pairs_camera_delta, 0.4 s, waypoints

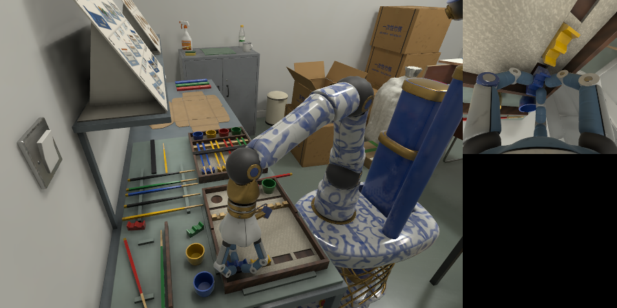R 13 263 578, -5 95 30, 24 30 -92, 20, tips 0 -20 133, 14 10 131, -13 10 131. Base. Camera 569, 0 -84 -54

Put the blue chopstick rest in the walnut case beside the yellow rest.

position x=+3 y=+1 z=+5 rotation rx=+0.6 ry=-0.1 rz=+0.2 grip=-15 thumb thumb_x=+0 thumb_y=+3 thumb_z=-2 index index_x=-1 index_y=-3 index_z=-1 middle middle_x=+0 middle_y=-2 middle_z=-1
